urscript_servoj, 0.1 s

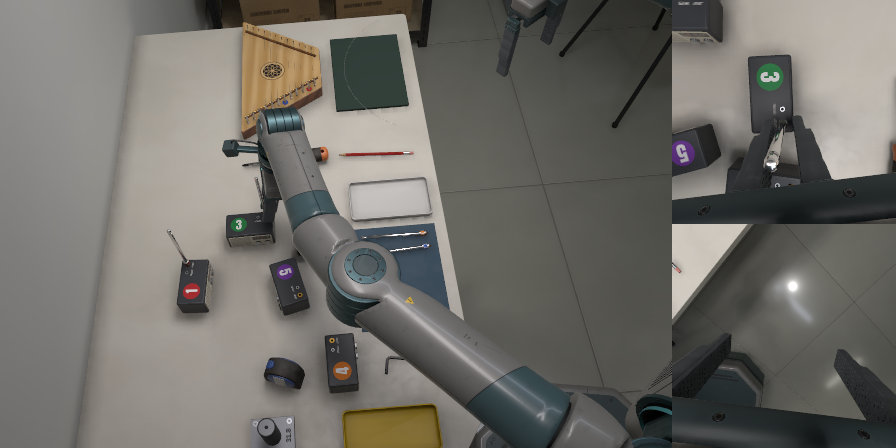R joints 98 39 -84 70 -88 103 -148, 721 -334 212, 0 0 -100, 0 -100 0, 128. L joints 91 15 -98 37 84 -84 -96, 851 273 71, 11 20 -97, 87 -49 0, 22. Torso joints 628. Camera 228 550 1126, 41 -30 -86, -64 -77 -4
servoj([1.7140, 0.6735, -1.4579, 1.2282, -1.5348, 1.7967, -2.5759]) # right
rq_move(0) # right
servoj([1.5898, 0.2569, -1.7187, 0.6414, 1.4680, -1.4671, -1.6835]) # left
rq_move(210) # left
set_torso([0.628])

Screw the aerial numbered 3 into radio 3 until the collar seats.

servoj([1.7143, 0.6741, -1.4575, 1.2303, -1.5344, 1.7971, -2.5744]) # right
servoj([1.5777, 0.1737, -1.7122, 0.4726, 1.4618, -1.5086, -1.5745]) # left
